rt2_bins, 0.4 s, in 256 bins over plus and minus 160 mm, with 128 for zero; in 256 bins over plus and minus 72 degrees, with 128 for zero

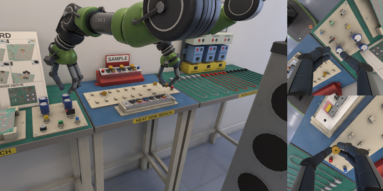R 454 -88 57, 0 0 -100, 69 72 0, 11, tips 0 -15 146, 12 13 147, -12 14 147. L 432 365 113, 0 0 -100, 70 71 0, 24, tips 0 21 146, 12 -20 147, -12 -20 146. Base. Camera -219 439 392, 77 -46 -43, -48 -87 7

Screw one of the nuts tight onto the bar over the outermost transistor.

0 119 161 134 129 128 188 255 128 128 128 128 127 128 128 128 128 128 128 128 128 128 128 207 128 128 128 128 128 128 128 128 128 128 128 128
